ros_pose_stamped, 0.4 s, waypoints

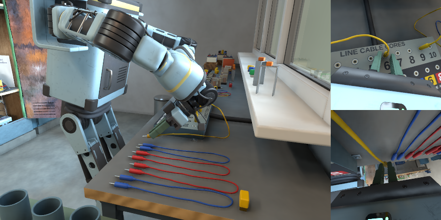R 345 -292 37, -70 -24 -67, 32 -95 1, 11. L 454 -17 59, 60 -27 -76, -40 -92 1, 24. Base. Camera 558 -946 347, -25 92 -32, 96 26 2
right_pose: {position: {x: 0.3448, y: -0.2922, z: 0.0370}, orientation: {x: 0.902, y: 0.144, z: -0.400, w: 0.069}}
right_gripper: {position: 0.0111}
left_pose: {position: {x: 0.4543, y: -0.0170, z: 0.0589}, orientation: {x: 0.918, y: -0.189, z: 0.340, w: 0.075}}
left_gripper: {position: 0.0238}
base: {forward: 0.0000, left: 0.0000, turn_left: 0.000}

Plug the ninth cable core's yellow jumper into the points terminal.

right_pose: {position: {x: 0.3453, y: -0.2728, z: 0.1091}, orientation: {x: 0.947, y: 0.159, z: -0.275, w: 0.045}}
right_gripper: {position: 0.0000}
left_pose: {position: {x: 0.4426, y: -0.0094, z: 0.0857}, orientation: {x: 0.938, y: -0.191, z: 0.282, w: 0.062}}
base: {forward: 0.0000, left: 0.0001, turn_left: 0.000}
